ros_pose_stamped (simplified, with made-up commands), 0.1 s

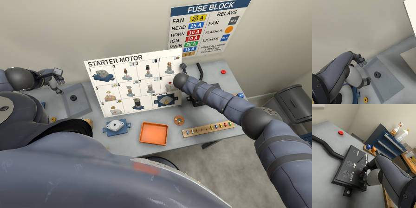R 552 -48 46, 9 -12 -99, 42 -90 15, 0, tips 15 44 122, 17 58 127, 7 45 62, -10 43 56, -22 42 51. L 278 573 161, 0 0 -100, -75 -66 0, 44, tips 15 -17 124, 23 -77 125, 6 -76 125, -10 -40 66, -21 -39 60. Base. Head 23 63. Camera 108 25 709, 42 18 -89, 39 -92 0
right_pose: {position: {x: 0.5520, y: -0.0484, z: 0.0457}, orientation: {x: 0.973, y: 0.217, z: 0.032, w: 0.071}}
right_gripper: {position: 0.0000}
right_thumb: {thumb_x: 0.0147, thumb_y: 0.0441, thumb_z: 0.1222}
right_index: {index_x: 0.0168, index_y: 0.0582, index_z: 0.1266}
right_middle: {middle_x: 0.0068, middle_y: 0.0450, middle_z: 0.0623}
right_ring: {ring_x: -0.0104, ring_y: 0.0431, ring_z: 0.0557}
right_little: {little_x: -0.0219, little_y: 0.0415, little_z: 0.0509}
left_pose: {position: {x: 0.2778, y: 0.5732, z: 0.1605}, orientation: {x: -0.912, y: 0.411, z: -0.001, w: 0.001}}
left_gripper: {position: 0.0441}
left_thumb: {thumb_x: 0.0147, thumb_y: -0.0172, thumb_z: 0.1240}
left_index: {index_x: 0.0235, index_y: -0.0766, index_z: 0.1252}
left_middle: {middle_x: 0.0058, middle_y: -0.0761, middle_z: 0.1249}
left_ring: {ring_x: -0.0098, ring_y: -0.0404, ring_z: 0.0661}
left_little: {little_x: -0.0213, little_y: -0.0392, little_z: 0.0598}
base: {forward: 0.0000, left: 0.0000, turn_left: 0.000}
head: {pan: 0.398, tilt: 1.099}

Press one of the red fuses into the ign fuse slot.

right_pose: {position: {x: 0.5514, y: -0.0489, z: 0.0439}, orientation: {x: 0.973, y: 0.217, z: 0.031, w: 0.070}}
right_thumb: {thumb_x: 0.0157, thumb_y: 0.0502, thumb_z: 0.1202}
right_index: {index_x: 0.0177, index_y: 0.0452, index_z: 0.1226}
right_middle: {middle_x: 0.0067, middle_y: 0.0451, middle_z: 0.0622}
right_ring: {ring_x: -0.0107, ring_y: 0.0426, ring_z: 0.0559}
right_little: {little_x: -0.0214, little_y: 0.0413, little_z: 0.0514}
left_pose: {position: {x: 0.2781, y: 0.5731, z: 0.1602}, orientation: {x: -0.912, y: 0.411, z: -0.001, w: 0.001}}
left_gripper: {position: 0.0443}
left_thumb: {thumb_x: 0.0145, thumb_y: -0.0170, thumb_z: 0.1240}
left_middle: {middle_x: 0.0058, middle_y: -0.0753, middle_z: 0.1254}
left_ring: {ring_x: -0.0098, ring_y: -0.0404, ring_z: 0.0666}
left_little: {little_x: -0.0207, little_y: -0.0387, little_z: 0.0598}
base: {forward: 0.0001, left: 0.0000, turn_left: 0.000}
head: {pan: 0.397, tilt: 1.099}
